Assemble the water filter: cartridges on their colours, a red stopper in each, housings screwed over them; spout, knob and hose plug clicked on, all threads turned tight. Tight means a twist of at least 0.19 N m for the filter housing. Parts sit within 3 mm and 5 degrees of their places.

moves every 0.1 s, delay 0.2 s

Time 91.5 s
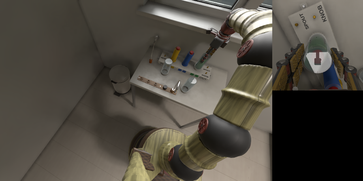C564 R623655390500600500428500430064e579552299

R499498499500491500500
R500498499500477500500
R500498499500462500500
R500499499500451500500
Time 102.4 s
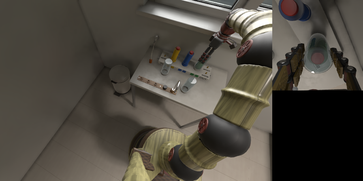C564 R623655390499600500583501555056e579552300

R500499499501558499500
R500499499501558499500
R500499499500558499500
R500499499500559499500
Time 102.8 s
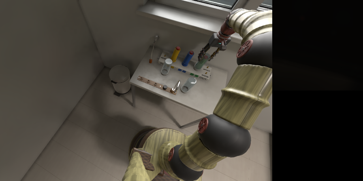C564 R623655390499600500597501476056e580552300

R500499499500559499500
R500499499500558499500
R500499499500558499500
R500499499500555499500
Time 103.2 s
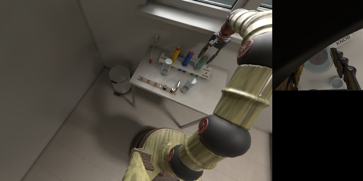C564 R623655390499600500547501412056e580552299

R500499499499549499500
R500499499499542500500
R500499499500535500500
R500499499500529500500
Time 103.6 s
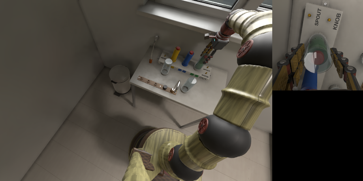C564 R623656390500600500466500406056e579552300

R499499500500527500490
R500499500500521500500
hold
hold
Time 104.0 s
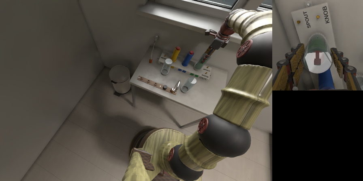C564 R623656390500600500436500423057e579552300

R501499498501502500504
hold
hold
hold
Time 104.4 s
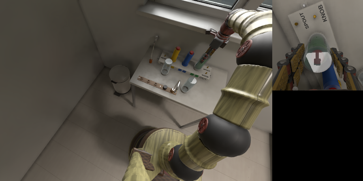C564 R623656390499600500430500429056e580552300

hold
hold
R501498498500502499526
hold
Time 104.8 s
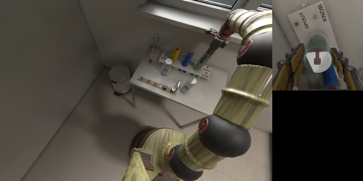C564 R623656390499600500430500429056e580552299

R500498499
R500499499500500500500
hold
hold
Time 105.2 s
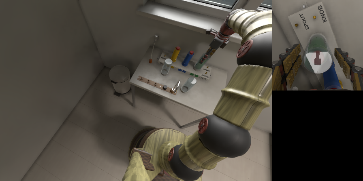C564 R623656390500600500429500430082e579552299

R500494499
R499487499
R496478496500495500500
R491470488500486500500
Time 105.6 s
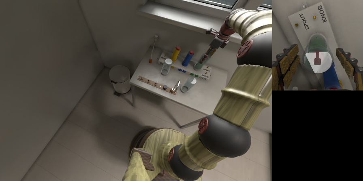C564 R623654389500600500429500430082e579551299

R485469478500475500500
R478474467500463500500
R470479457499455501500
R469484455500451500500
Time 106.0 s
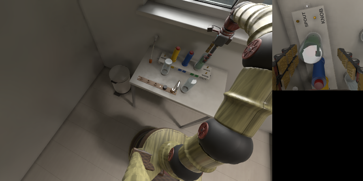C564 R617644381500600500456500410082e573544289

R471493458499450500500
R473497461499450500500
R473500459499451501500
R472501458499451501500
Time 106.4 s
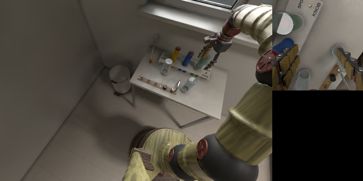C564 R607640368501600501515501401082e568536278

R473506459499454500500
R476512465499459500500
R483517474499469501500
R491517485499482501500e499498500
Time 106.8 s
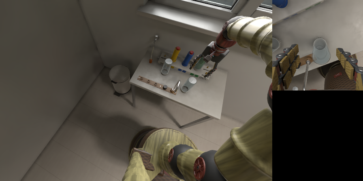C564 R594642350501600501578500438082e559530261

R497513493499493500500
R499506497499498500500
hold
hold
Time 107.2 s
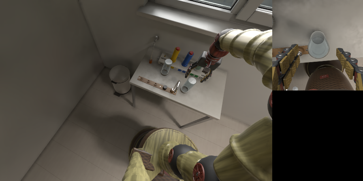C564 R592649346500600500588500452082e558530259

hold
hold
R501505499
R502514499
R502525498
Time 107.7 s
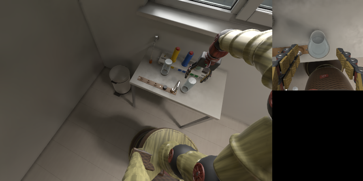C564 R592649346500600500588500452082e558530260

R501530498
R500528498
R500519499501500500500
R501509499
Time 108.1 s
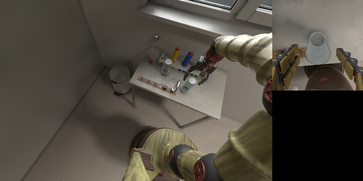C564 R592659346500600499588500452082e560532264

hold
hold
R500498499
R500498499500500500468
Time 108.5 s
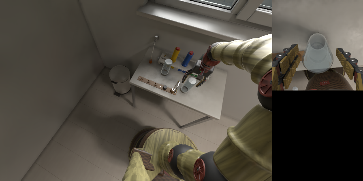C564 R592664346500600500588500452082e561534266

hold
hold
hold
hold
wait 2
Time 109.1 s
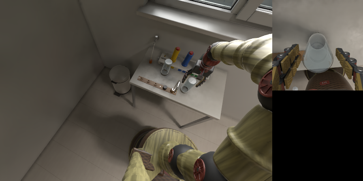C564 R592664346500600500588500452077e561534266

hold
hold
hold
R500498499
